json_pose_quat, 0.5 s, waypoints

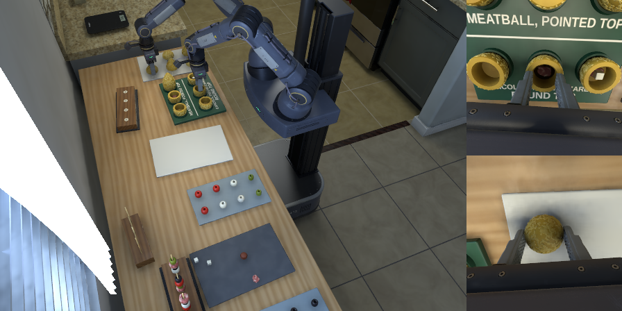R 551 -383 28, 0 0 -100, -1 -100 0, 55. L 388 -135 68, 0 0 -100, -6 -100 0, 33. Base. Camera 718 1142 1191, -23 -59 -78, -93 36 0
{"right": {"position": [0.551, -0.383, 0.028], "rotation": [0.000, -1.000, 0.004, 0.000], "gripper": 0.055}, "left": {"position": [0.388, -0.135, 0.068], "rotation": [0.001, -1.000, 0.030, -0.002], "gripper": 0.033}, "base": [0.000, 0.000, 0.000]}

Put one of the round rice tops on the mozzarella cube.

{"right": {"position": [0.520, -0.388, 0.090], "gripper": 0.053}, "left": {"position": [0.430, -0.043, 0.098], "rotation": [-0.002, -1.000, 0.016, -0.001], "gripper": 0.022}}
